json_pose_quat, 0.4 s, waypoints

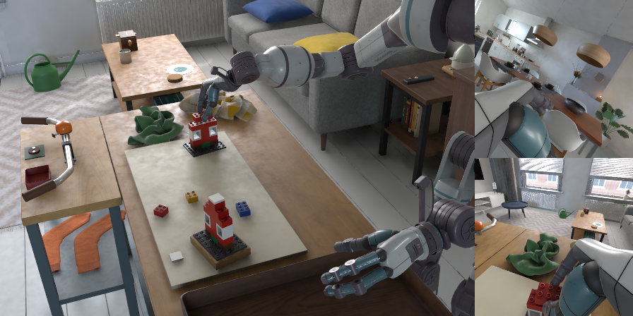R 400 -810 146, 43 -14 -89, -30 -95 0, 15, tips 21 32 153, 24 79 155, 9 56 79. L 762 120 287, 57 -72 -39, -82 -53 -22, 119, tips 21 14 152, 30 -130 154, 6 -130 154. Base. Camera 1413 649 1030, -53 -67 -52, -77 64 -4
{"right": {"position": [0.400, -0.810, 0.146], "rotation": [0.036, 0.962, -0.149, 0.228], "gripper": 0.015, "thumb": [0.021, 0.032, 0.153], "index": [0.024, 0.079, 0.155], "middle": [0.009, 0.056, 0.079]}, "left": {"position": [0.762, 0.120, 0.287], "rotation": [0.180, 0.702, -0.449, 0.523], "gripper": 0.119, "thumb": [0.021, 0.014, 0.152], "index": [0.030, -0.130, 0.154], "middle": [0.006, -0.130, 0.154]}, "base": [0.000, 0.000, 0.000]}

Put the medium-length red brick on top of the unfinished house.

{"right": {"position": [0.401, -0.810, 0.144], "rotation": [0.035, 0.961, -0.152, 0.228], "gripper": 0.000, "thumb": [0.022, 0.043, 0.151], "index": [0.025, 0.067, 0.152]}, "left": {"thumb": [0.021, 0.013, 0.152]}}
